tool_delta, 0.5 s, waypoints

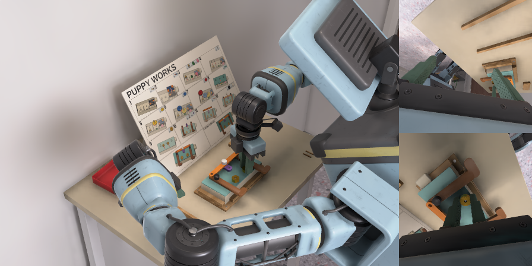R 122 1004 1091, 1 100 0, 47 0 -89, 20. L -53 954 879, 50 86 6, -14 1 99, 110. Base. Camera 1068, -1 63 78, 100 1 0

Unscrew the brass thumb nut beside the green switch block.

R500500500500500501515 L500500500 B500500500
